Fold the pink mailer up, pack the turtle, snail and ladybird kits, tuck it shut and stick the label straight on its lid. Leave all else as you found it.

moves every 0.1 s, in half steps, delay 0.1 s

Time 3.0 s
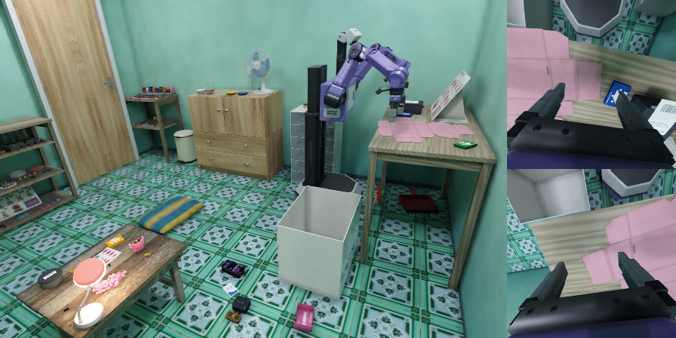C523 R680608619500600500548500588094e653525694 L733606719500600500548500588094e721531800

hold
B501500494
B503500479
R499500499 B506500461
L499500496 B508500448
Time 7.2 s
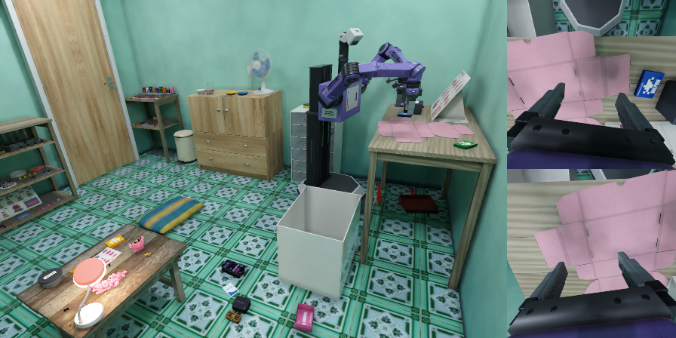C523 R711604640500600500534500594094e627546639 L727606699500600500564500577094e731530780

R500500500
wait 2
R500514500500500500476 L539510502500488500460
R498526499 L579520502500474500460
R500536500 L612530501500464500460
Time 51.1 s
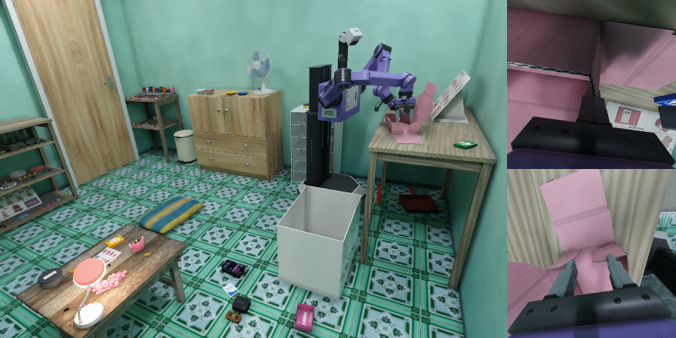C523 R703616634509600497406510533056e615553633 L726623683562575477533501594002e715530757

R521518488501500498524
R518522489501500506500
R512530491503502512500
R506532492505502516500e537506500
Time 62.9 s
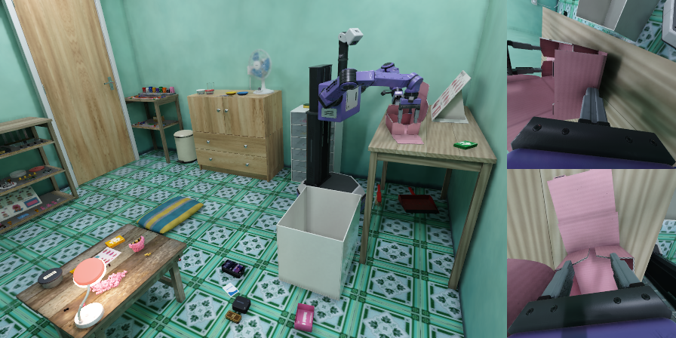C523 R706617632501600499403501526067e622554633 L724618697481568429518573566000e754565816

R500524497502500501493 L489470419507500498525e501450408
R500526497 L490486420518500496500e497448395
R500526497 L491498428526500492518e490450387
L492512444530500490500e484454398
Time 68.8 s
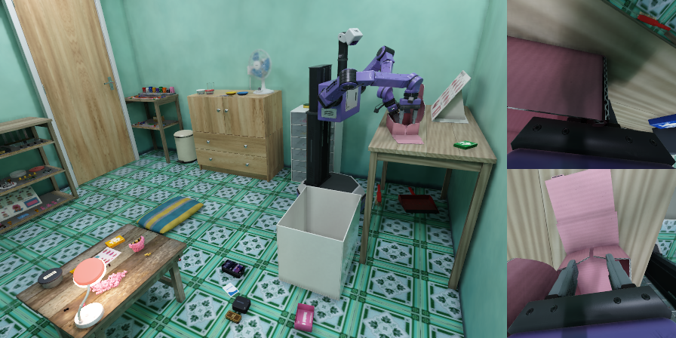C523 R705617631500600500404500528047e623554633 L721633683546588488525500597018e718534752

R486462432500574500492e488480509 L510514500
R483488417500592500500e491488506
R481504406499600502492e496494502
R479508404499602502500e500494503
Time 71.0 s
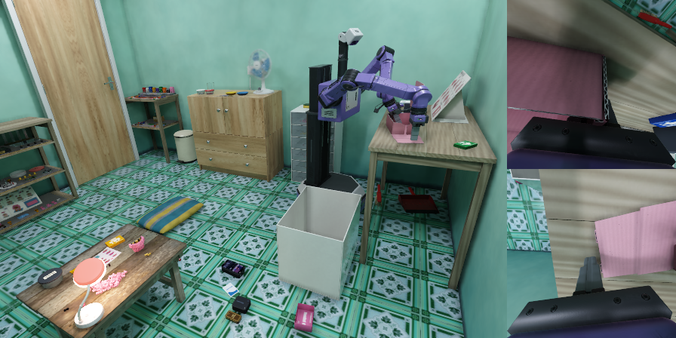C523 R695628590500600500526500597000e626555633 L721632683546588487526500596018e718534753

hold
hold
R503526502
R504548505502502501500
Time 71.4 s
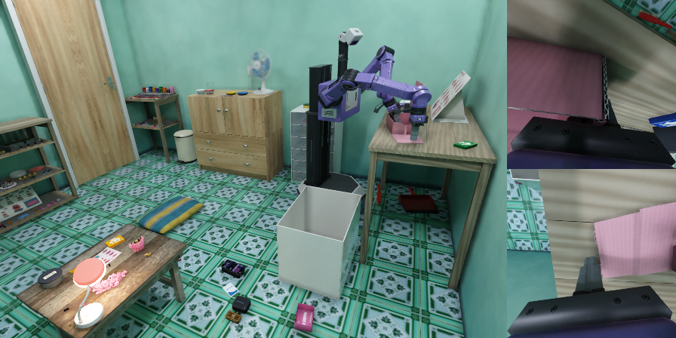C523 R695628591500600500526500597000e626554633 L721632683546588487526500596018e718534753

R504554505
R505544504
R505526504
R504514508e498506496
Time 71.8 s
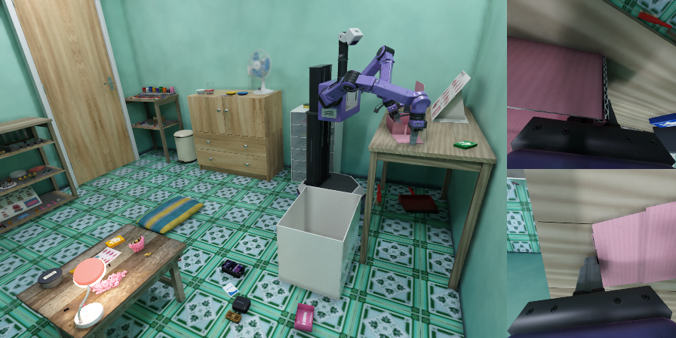C523 R695635592500600500527500596000e627556633 L721632682546588487526500596018e718534753

R506508512e496502499
R507508518e496502499
R508502516508500499500
R508492513518500496500
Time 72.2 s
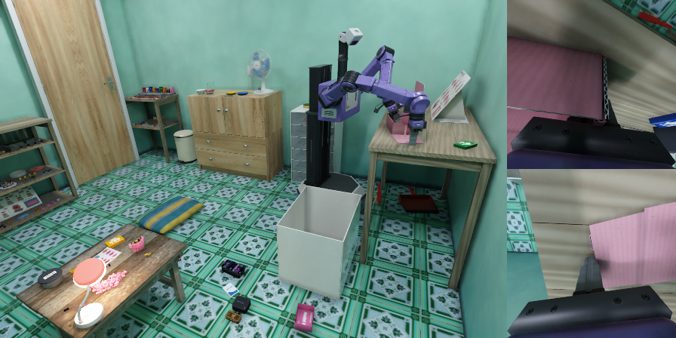C523 R696635593500600499527501596000e626557633 L721632682546588487526500596018e718534753

R506480512528500493500
R508468513537500490500
R510460517541500488500
R510456523544500488500
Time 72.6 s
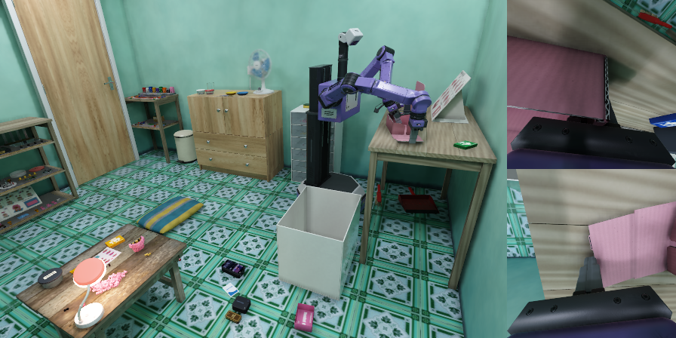C523 R696632594503599514527486595000e626559632 L721632682546588487527500596018e718534753

R512456531542500487500
R514458538541500488500
R517464548538500489500
R519474552534500491500
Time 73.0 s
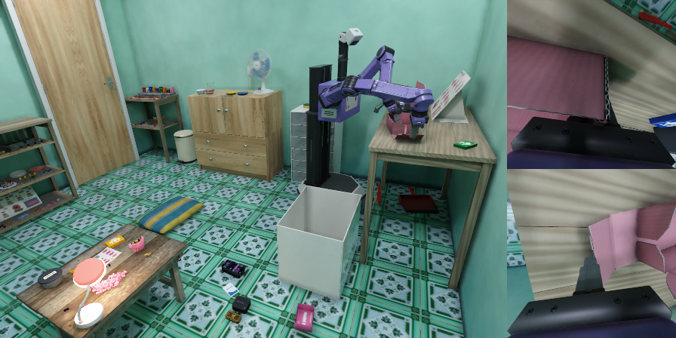C523 R697625598510593535525463590000e627562630 L721632683546588487527500596018e718534753

R519484554529500492500
R517498553525500494500
R516522542519500494500
R511544528515500496500
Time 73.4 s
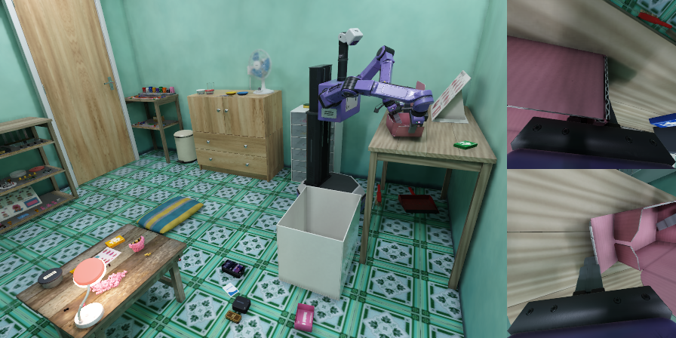C523 R700622607513586549523449583000e626563630 L721632683546588487527500596018e718534753

R508560516515500496500
R504562508514500498500
R504538505515500496500
R504508508516500495500
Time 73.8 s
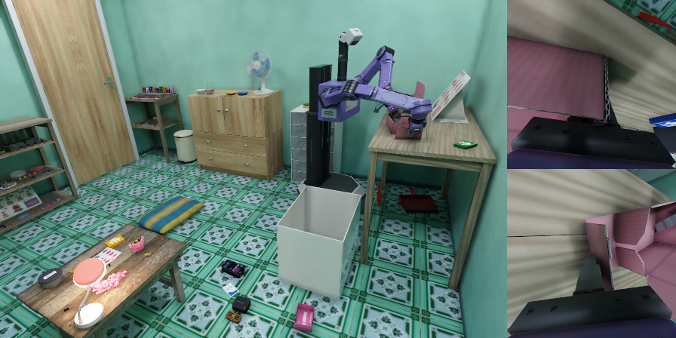C523 R700630609515582556522442579000e627567628 L721632683546588487527500596018e718534753

R508474519519500494500
R511452528522500494500
R516442542525500494500
R517444548525500494500
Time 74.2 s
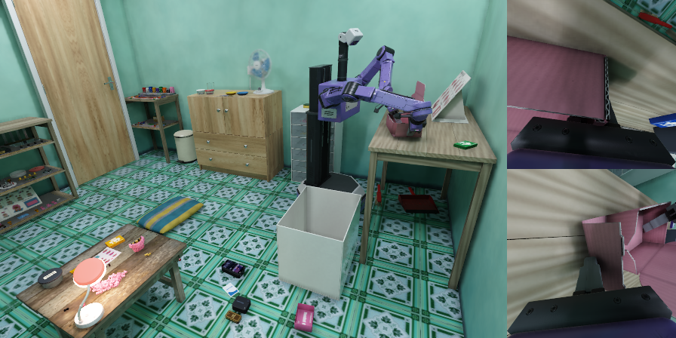C523 R701626612518575564520434572000e627569628 L721632683546588487527500596018e718534753

R514460538
hold
hold
hold
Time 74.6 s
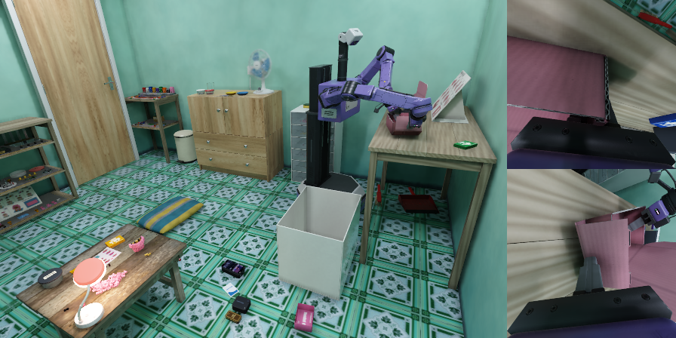C523 R703620617519569570519427566000e626568628 L721632683546588487526500596018e718534753

hold
R512484524503500500500e491496498
R521466546503500500518
R529462564500500500500
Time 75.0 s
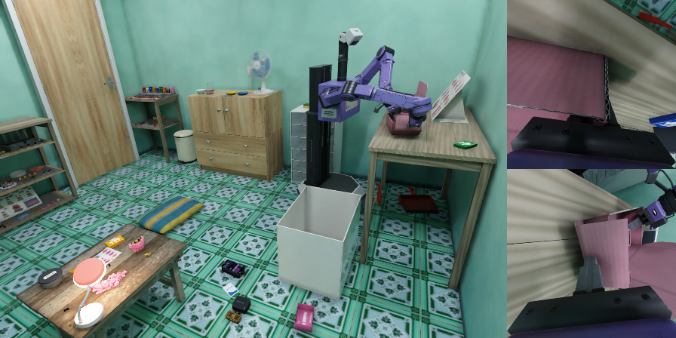C523 R703618619519568571519426565000e626567628 L721632683546588487526500596018e718534753

R531470571493500502531
R531486571484500505500
R529500564475500506518
R524512548468500506500
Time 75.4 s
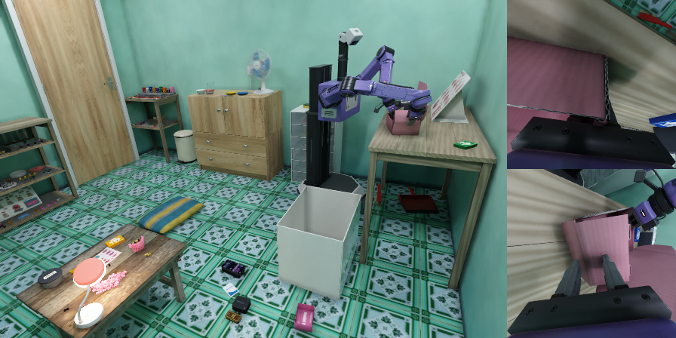C523 R708614630518571568519430569055e624563629 L721632683546588487526500596018e718534753

R516520532466500505503
R512526521465500504500
R508528516465500504503
R506526509464502501500
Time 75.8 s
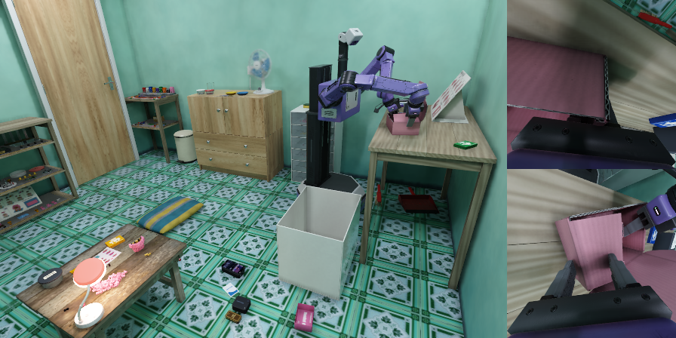C523 R710616636516583553521444580064e623556632 L721632683546588487527500596018e718534753

R505524504462502497496
R504522498463504492500
R502520497462502491496
R502520494464504491500e478476513
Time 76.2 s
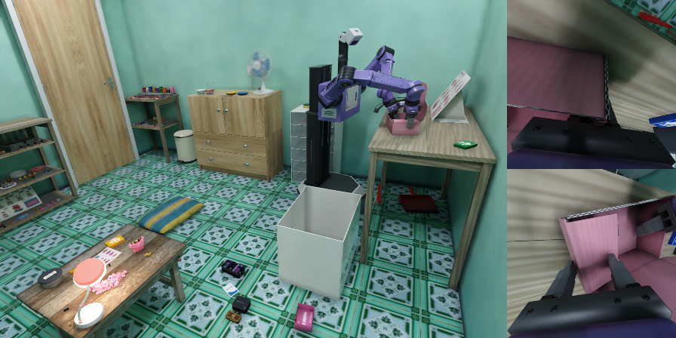C523 R710620637519592535522461590057e621551635 L721632683546588487527500596018e718534753

R500520493466504492494
R499518492467504490500
R499518492468504489492
R499516492470506487494
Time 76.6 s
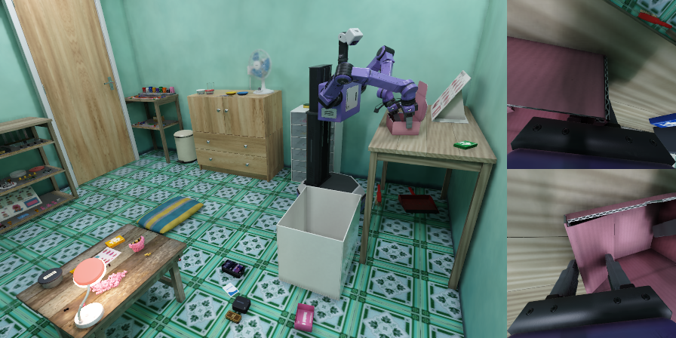C523 R710622636524596516522478595044e618547637 L721632683546588487527500596018e718534753

R498516493474506485493
R497514490475506484495
R499516492473508482492
R499526492471510476493
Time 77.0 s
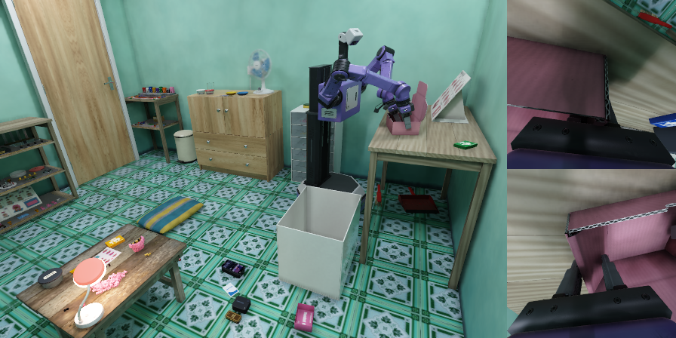C523 R709624635533594500524491597038e614542640 L721632683546588487527500596018e718534753

R502536494470510470500e504454545
R500534497479506474506e503468532
R499526494492500484495e499488512
Re496502499
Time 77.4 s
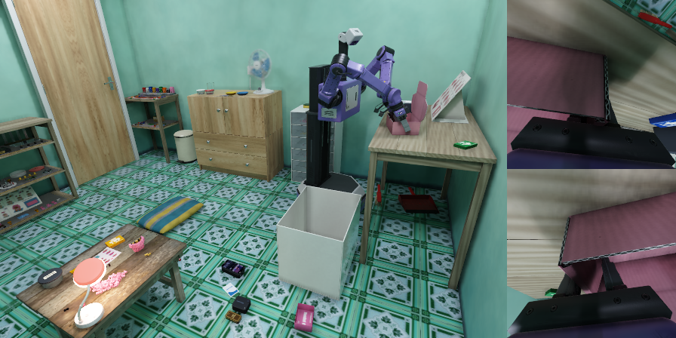C523 R709628634546588485528502596034e613536646 L721632683546588487527500596018e718534753

hold
hold
R500510493499502502490
R498510489499500502490
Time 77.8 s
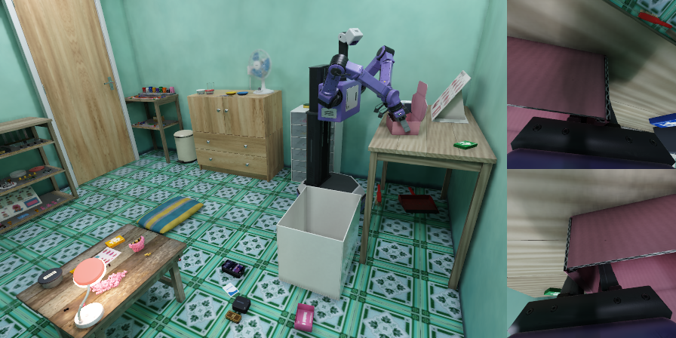C523 R709628634548587487527500596027e612537645 L721632683546588487527500596018e718534753

R498512486499500502490
R498512486498500503490
R498514486496500505490
R500522487495502504491
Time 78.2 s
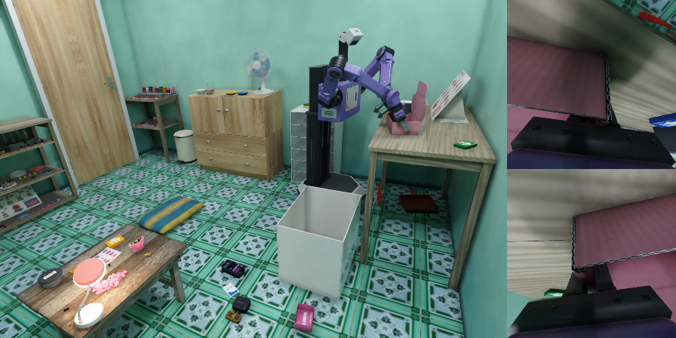C523 R709628633549586489526497596017e610539643 L721632683546588487527500596018e718534753

R500530490495502504492
R500532490496502505492
R500532490498500503492
hold
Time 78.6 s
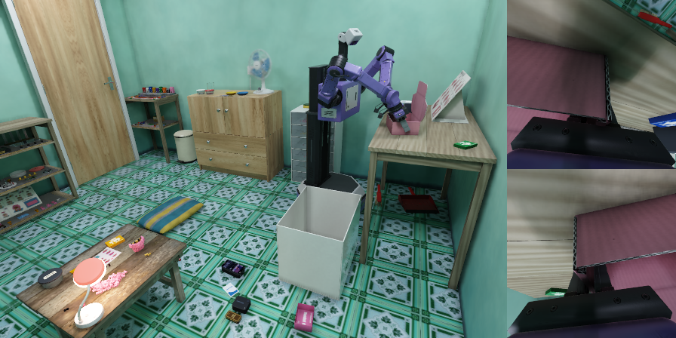C523 R708628633549586488527499596015e610538644 L721632683546588487527500596018e718534753

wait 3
R500532493500500503507
hold
R500538493
R500542493
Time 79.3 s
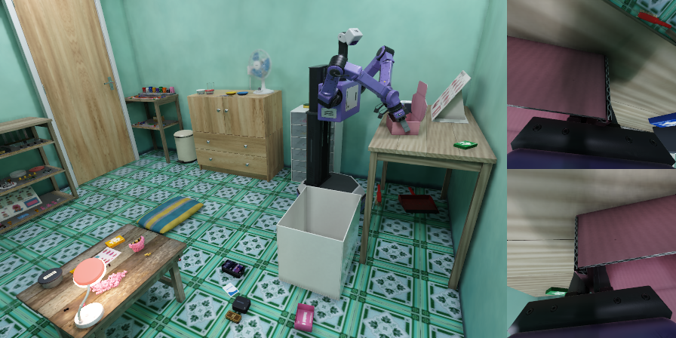C523 R708628633549586487527500596013e610538644 L721632683546588488526500596018e718534753

R500548493
R500552493
R505534494500500503507
hold
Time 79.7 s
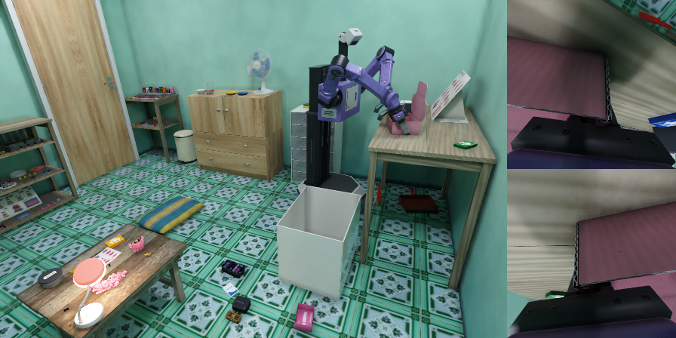C523 R708632632548587487527500596014e612538645 L721632683546588488526500596018e718534753

R505528494
R505526494501500498510
R506526495501500498503
R506524495500500497497
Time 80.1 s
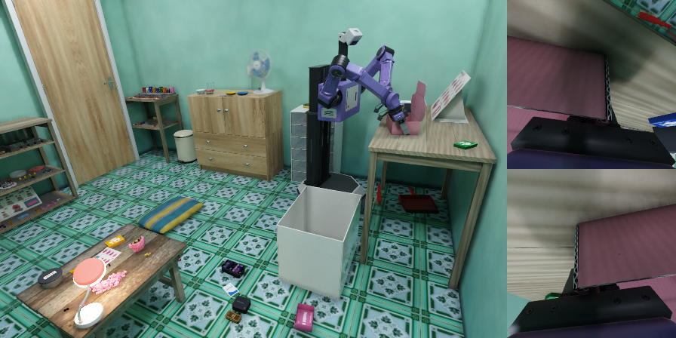C523 R708632633547588487527500596024e613538644 L721632683546588488526500596018e718534753

hold
hold
R508522493499502494497
hold
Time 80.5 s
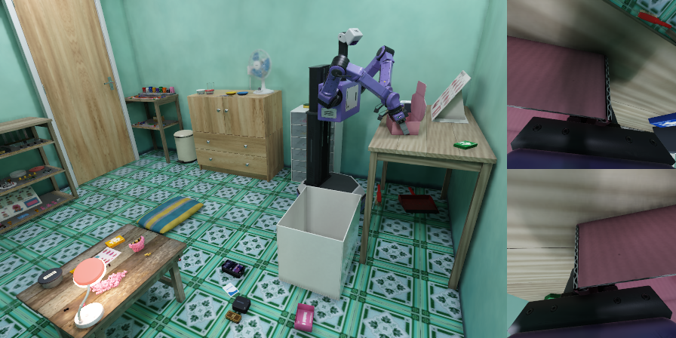C523 R708632633546588488526500597021e613538644 L721632683546588487526500596018e718534753

hold
R508522493498502496500
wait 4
R508514493499502494497 L507512498499500494497
R508508493499502494496e502498501 L507510498499500494496
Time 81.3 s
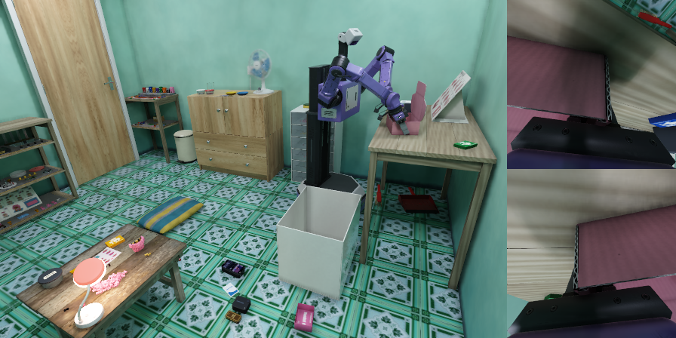C523 R708632633546588488526500597018e613538644 L721632683546588487526500596018e718534753

hold
R509506494498502496497 L508508499
R517508510498506496500 L522508511499506494500
R527508528498508496500 L538508526499510494500e522494527
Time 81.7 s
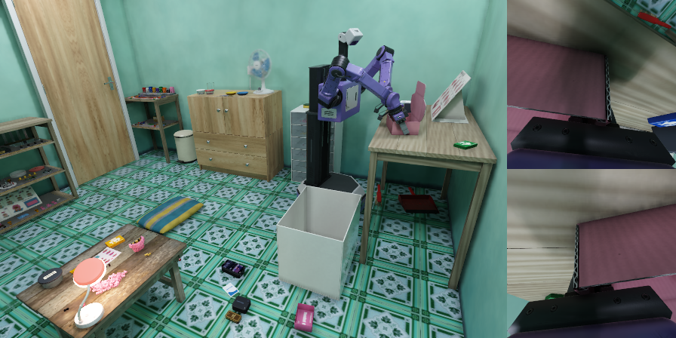C523 R708632633546588487527500596014e612539644 L721632683547587488526500597016e718534753

R534508545498512496500 L553510540500514497497e534492541
R536508555500514497500 L558510546500516497500e540494550
R537508558500514497500 L560510547500516497500e540494553
R535508556500514497500 L558510546500516497500e539498554
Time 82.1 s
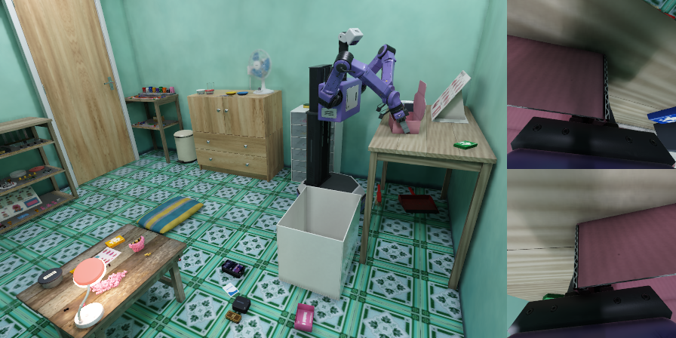C523 R712632639545588484533500595014e620534650 L729632689547587484532500595014e722532759

R535508556500514497500 L558510546500516497500e539500557
R535508559500514497500 L560510547500516497500
R535508559498514496500 L560510547501516498500
R534508555498514496500 L556510545501514498500
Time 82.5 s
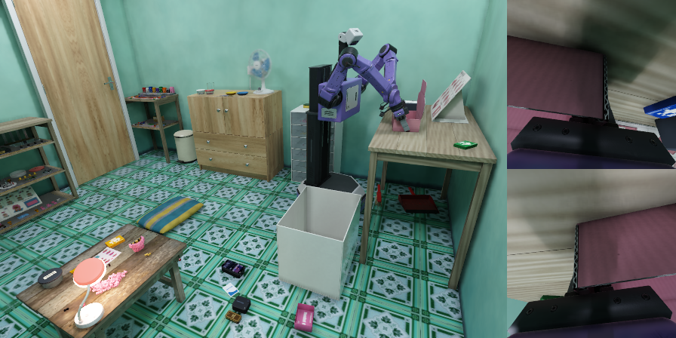C523 R716632648544588481540500592014e629529659 L737632696545587480540500592014e729532769

R527510540 L543512532
R519510524500506497504 L527514518500506497504
R511512508
L510516500
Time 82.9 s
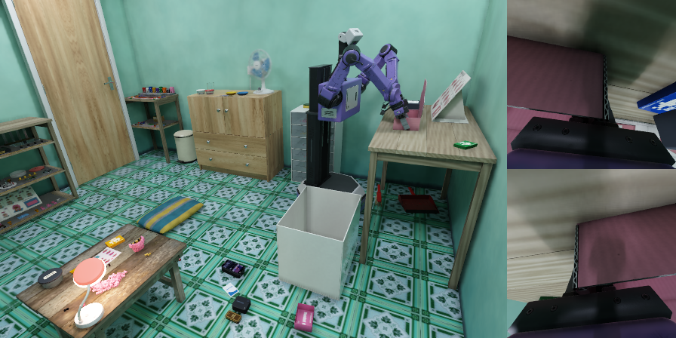C523 R719632654543588479545500589018e635527668 L742632701544587478545500590014e733532777

R507514500 L508516499
hold
hold
L508516499
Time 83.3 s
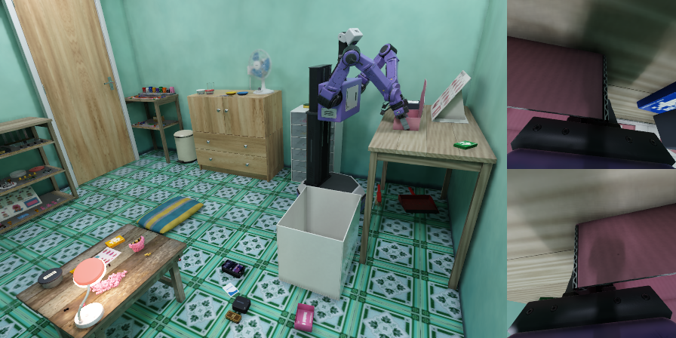C523 R719632654543588479545499590018e635527667 L742632701544587478545500589018e733532777

hold
hold
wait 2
R507508500496500495507 L508510499500500497507
R507502500496500495514 L508506499500500497514
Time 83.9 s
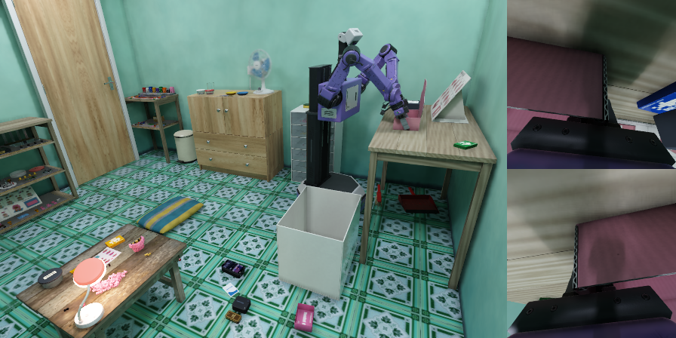C523 R719632654543588479545499590018e635527667 L742632701544587479545499589018e733533777

R507498500 L508500499e503502502
R506488499497502498503 L507490498498502499500
R495452504501502508500 L496462502502502507500
R480410507509502522513e427508440 L484430508506500515510
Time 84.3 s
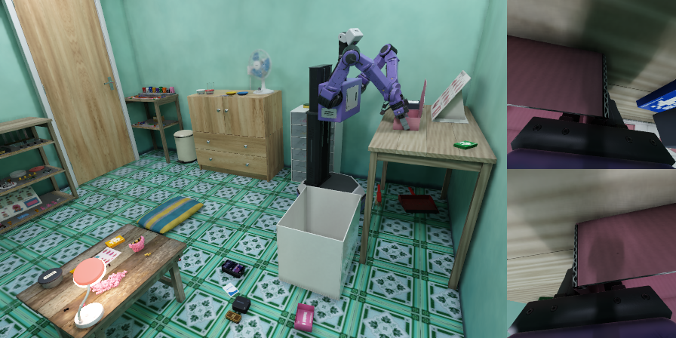C523 R720632654543588479544499590035e634527668 L743632701544587479545499590032e734533778

R458376509516502535500e414514428 L471400518511500526500
R438368503523502542505 L468390526516500532513
R415390486523504540500 L475392539520500537500e514508571
R396420469518510529504e406514462 L486398552520500540515
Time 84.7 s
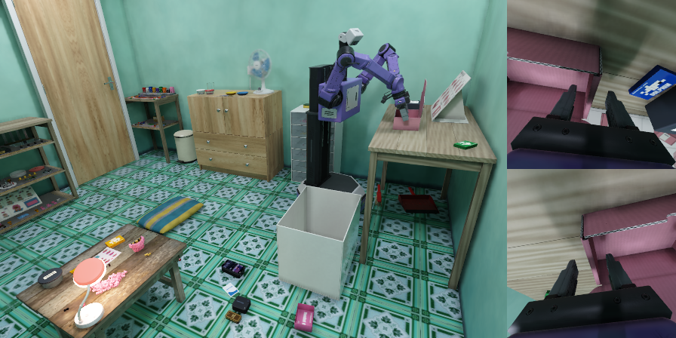C523 R715616655530594484546501589053e623528659 L740619703535592483544499590055e734532787

R377450450513516520500e384532448 L501410568516502535500
R365470441509520512503e368556436 L512424577512502527500e516524582
R359482434505522506500e360582430 L514450561508502516500e513522562
R361488433504522505503e359604431 L510474537506500509500e509516534
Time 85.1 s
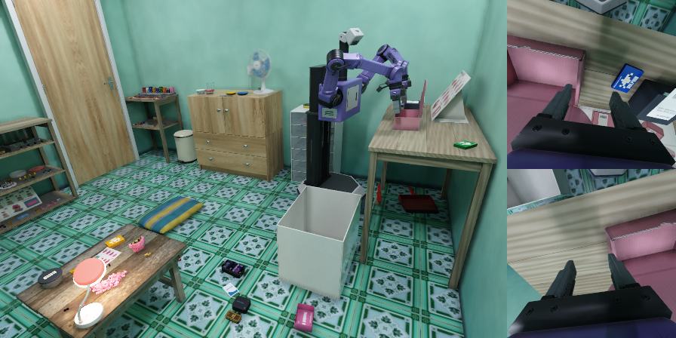C523 R697605648517598490553499585060e606532652 L739604713517598492545500589070e736534800

R362492431502524507500e365630433
R362492431502524507504e377660437
R360492430502524507500e394684445
R360490430502522507503e412692461
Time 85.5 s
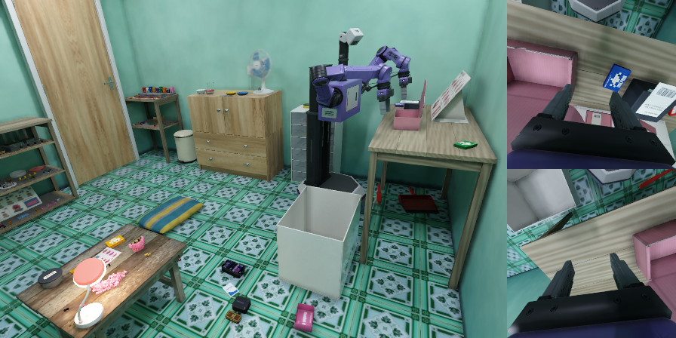C523 R675603638514599490563499578067e584551641 L740600717513599494545500589070e737536804

R360490430502524507500
R368490433501522506500
R403494449499516504500
hold
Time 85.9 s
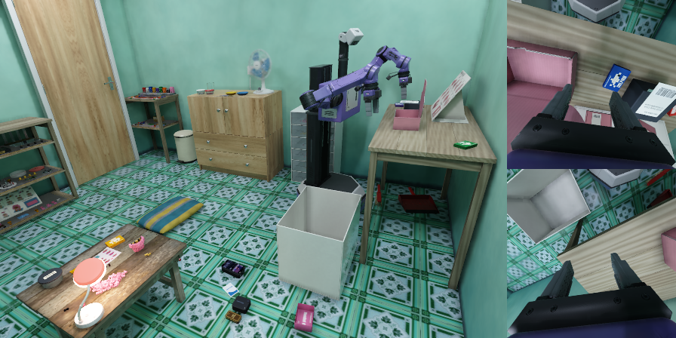C523 R653601627510599490572499569070e571581636 L740600718512599494545500589070e738536804

R477500488500504503500
hold
hold
L500500500
